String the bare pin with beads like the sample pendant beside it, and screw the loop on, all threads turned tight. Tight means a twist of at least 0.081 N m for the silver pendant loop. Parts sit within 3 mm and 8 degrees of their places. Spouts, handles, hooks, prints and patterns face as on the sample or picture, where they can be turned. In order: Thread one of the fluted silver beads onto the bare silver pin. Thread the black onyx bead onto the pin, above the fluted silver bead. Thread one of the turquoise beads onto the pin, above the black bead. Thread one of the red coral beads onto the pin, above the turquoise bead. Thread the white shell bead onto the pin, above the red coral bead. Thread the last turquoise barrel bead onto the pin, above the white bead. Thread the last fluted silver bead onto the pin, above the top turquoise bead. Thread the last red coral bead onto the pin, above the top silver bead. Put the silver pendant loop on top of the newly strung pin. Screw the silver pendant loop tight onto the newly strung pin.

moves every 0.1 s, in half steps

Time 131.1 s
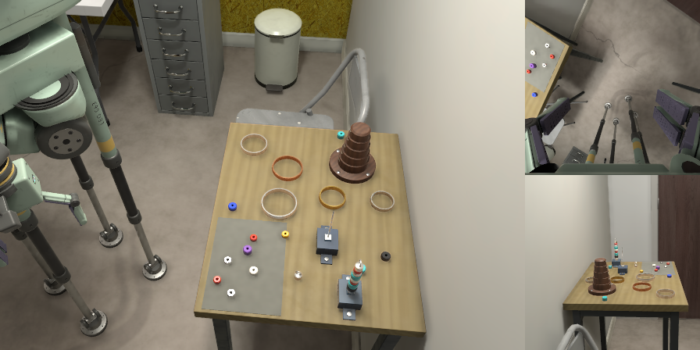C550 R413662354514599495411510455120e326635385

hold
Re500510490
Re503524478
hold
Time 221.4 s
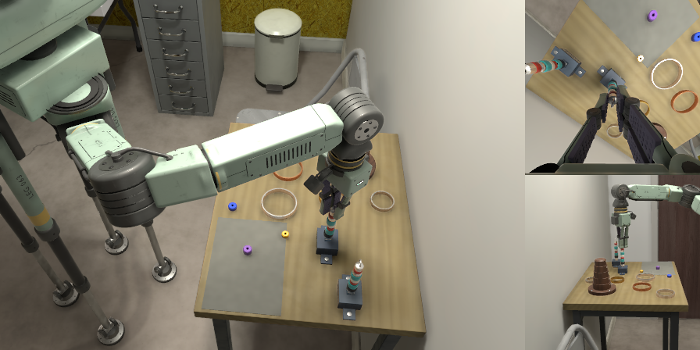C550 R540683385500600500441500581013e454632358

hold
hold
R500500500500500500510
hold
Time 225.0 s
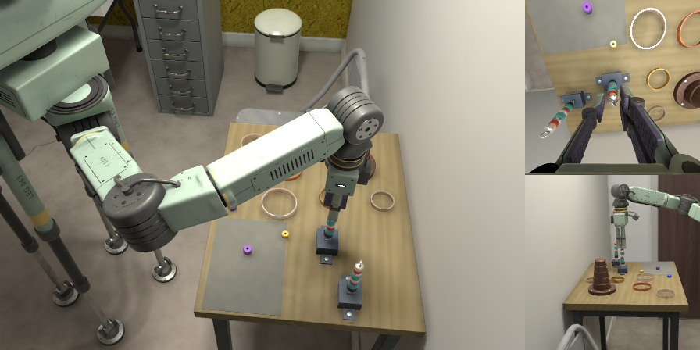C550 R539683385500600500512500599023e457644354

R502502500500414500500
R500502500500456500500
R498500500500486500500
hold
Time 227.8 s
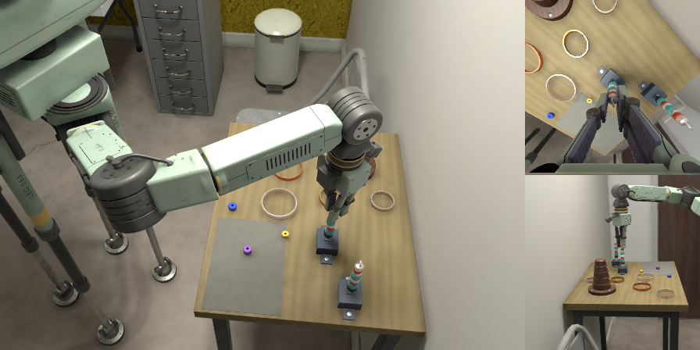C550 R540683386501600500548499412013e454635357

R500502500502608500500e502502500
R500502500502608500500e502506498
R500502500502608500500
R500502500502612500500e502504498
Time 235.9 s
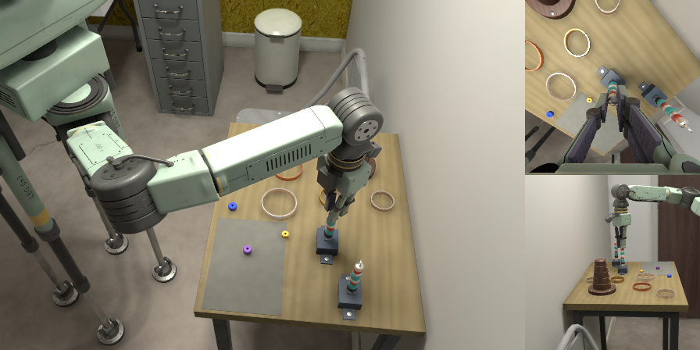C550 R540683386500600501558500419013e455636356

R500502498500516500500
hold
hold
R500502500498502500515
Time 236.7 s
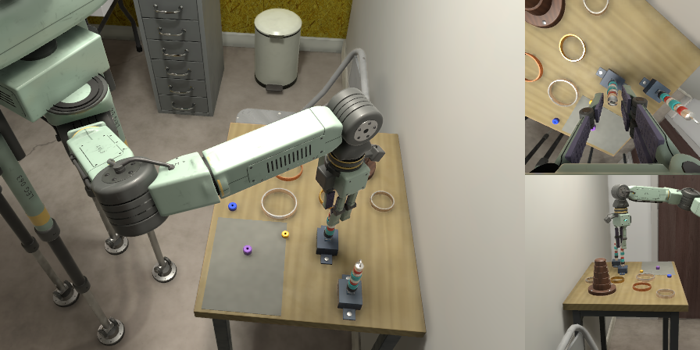C550 R540684385500600500547500412028e455636356

hold
R500490500500500500512
R498474500
R488454503498500494540
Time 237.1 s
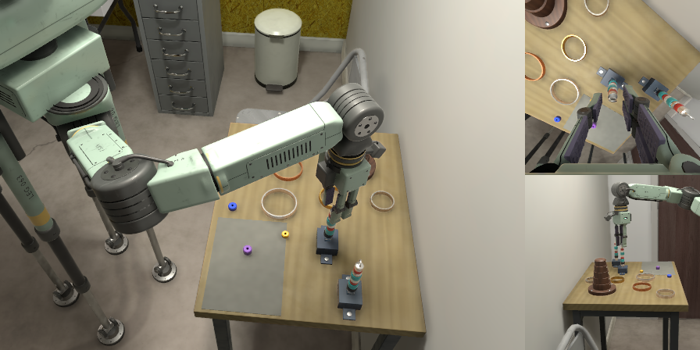C550 R539680386501600500547500412036e455635357

R474438509495500482540e457488482
R459432512491500470540e435494469
R449436516490500465500e424494466
R449446518489500469500e435504471
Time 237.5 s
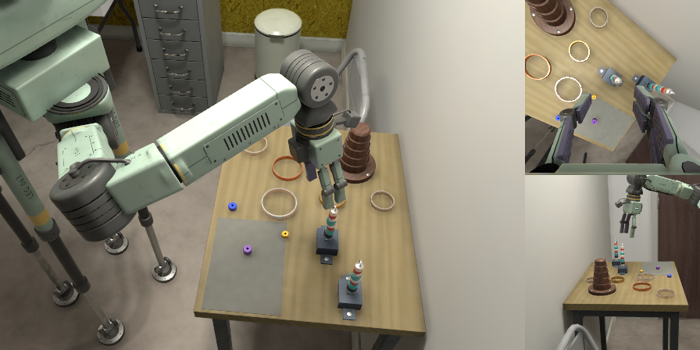C550 R532668388519598495546487412066e443632352

R461460514493500478500e457512478
R478476507497500486500e477510487
R492490502
R498500500500500500500
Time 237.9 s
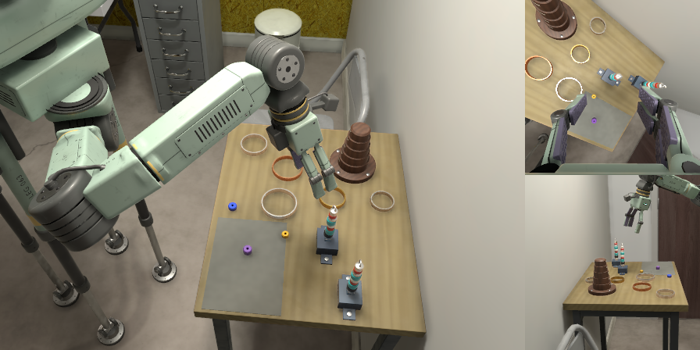C550 R526662390530595491543478413080e436634349

R500502500
hold
hold
hold
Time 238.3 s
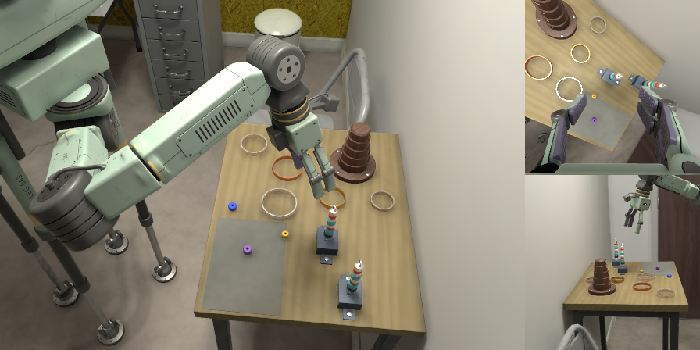C550 R526662390530595491544478413080e436634349

hold
hold
hold
hold
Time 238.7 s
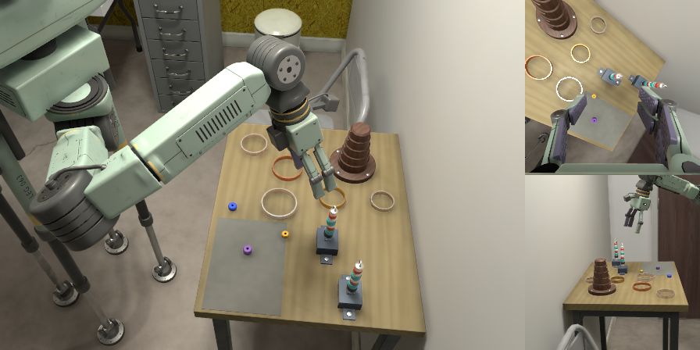C550 R526662390530595491544478413080e436634349

done
